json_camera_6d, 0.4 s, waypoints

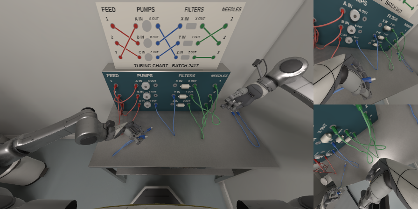R 299 -4 466, -93 37 -8, 14 51 85, 17, tips 16 27 122, 17 74 124, 7 47 80, -11 43 72. L -67 162 509, 77 60 21, -10 44 -89, 2, tips 17 -37 121, 19 -62 123, 7 -49 67, -11 -46 60. Base. Head 0 46. Camera 684, 0 -69 -72
{"right": {"position": [0.299, -0.004, 0.466], "rotation": [-0.354, -0.774, 0.524, 0.135, 0.512, 0.848], "gripper": 0.017, "thumb": [0.016, 0.027, 0.122], "index": [0.017, 0.074, 0.124], "middle": [0.007, 0.047, 0.080], "ring": [-0.011, 0.043, 0.072]}, "left": {"position": [-0.067, 0.162, 0.509], "rotation": [0.629, -0.667, -0.400, -0.099, 0.441, -0.892], "gripper": 0.002, "thumb": [0.017, -0.037, 0.121], "index": [0.019, -0.062, 0.123], "middle": [0.007, -0.049, 0.067], "ring": [-0.011, -0.046, 0.060]}, "base": [0.000, 0.000, 0.000], "head": [0.001, 0.802]}

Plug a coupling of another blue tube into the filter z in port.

{"right": {"position": [0.299, -0.004, 0.466], "rotation": [-0.354, -0.775, 0.524, 0.135, 0.512, 0.848], "gripper": 0.017, "thumb": [0.016, 0.027, 0.122], "index": [0.017, 0.074, 0.123], "middle": [0.007, 0.047, 0.080], "ring": [-0.011, 0.043, 0.071]}, "left": {"position": [-0.060, 0.072, 0.424], "rotation": [0.446, -0.883, -0.147, -0.075, 0.127, -0.989], "gripper": 0.000, "thumb": [0.020, -0.062, 0.111], "index": [0.024, -0.039, 0.109], "middle": [0.007, -0.048, 0.068], "ring": [-0.011, -0.045, 0.060]}, "base": [0.000, 0.000, 0.000], "head": [0.000, 0.802]}
